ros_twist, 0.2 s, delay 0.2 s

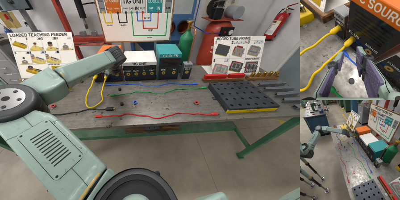R 916 41 131, 68 28 -68, 48 -87 13, 30. Base. Camera 234 -25 501, 68 -21 -70, -30 -95 0

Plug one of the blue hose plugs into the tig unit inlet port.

twist: {linear: {x: -0.006, y: -0.049, z: -0.037}, angular: {x: -0.09, y: -0.07, z: 0.68}}
gripper: {position: 0.030}
cmd_vel: {linear: {x: 0.000, y: 0.000}, angular: {z: 0.00}}
